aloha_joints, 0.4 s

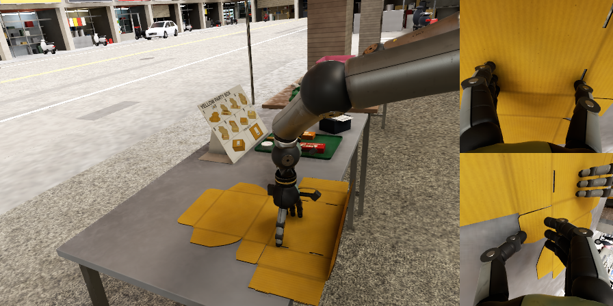R joints 72 24 -118 38 -33 51 33, 644 -195 33, -3 63 -77, -3 77 64, 30, tips 0 -26 145, 23 21 147, 0 22 147, -23 22 147. L joints 80 7 -119 65 -57 2 64, 566 53 17, 2 -1 -100, -4 100 -1, 126, tips 0 76 145, 23 -74 147, 0 -74 147, -23 -74 147. Torso joints 838. Base. Camera 297 831 614, 45 -80 -39, -89 -45 -9
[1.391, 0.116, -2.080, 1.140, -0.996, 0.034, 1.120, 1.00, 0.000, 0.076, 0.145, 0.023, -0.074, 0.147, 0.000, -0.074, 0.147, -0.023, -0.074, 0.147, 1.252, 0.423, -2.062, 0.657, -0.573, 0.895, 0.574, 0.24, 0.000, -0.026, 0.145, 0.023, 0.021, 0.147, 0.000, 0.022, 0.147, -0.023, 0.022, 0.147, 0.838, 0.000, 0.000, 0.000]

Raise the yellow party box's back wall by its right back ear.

[1.382, 0.115, -2.086, 1.138, -0.991, 0.031, 1.117, 0.93, 0.000, 0.072, 0.147, 0.023, -0.069, 0.148, 0.000, -0.073, 0.147, -0.023, -0.074, 0.146, 1.330, 0.500, -2.001, 0.846, -0.644, 0.800, 0.591, 0.16, 0.000, -0.025, 0.147, 0.023, 0.022, 0.147, 0.000, 0.022, 0.146, -0.023, 0.022, 0.146, 0.837, 0.000, 0.000, 0.000]
